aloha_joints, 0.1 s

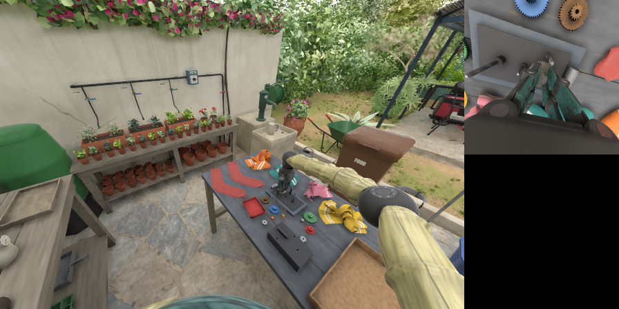R joints 89 -10 62 46 109 70 -110, 878 236 76, -1 0 -100, 30 95 -1, 14. Torso joints 745. Base. Camera 120 55 812, 65 51 -56, 62 -78 0
[1.550, -0.168, 1.081, 0.809, 1.909, 1.218, -1.914, 0.13, 0.745, 0.000, 0.000, 0.000]

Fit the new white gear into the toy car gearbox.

[1.542, -0.170, 1.078, 0.801, 1.905, 1.214, -1.917, 0.08, 0.745, 0.000, 0.000, 0.000]
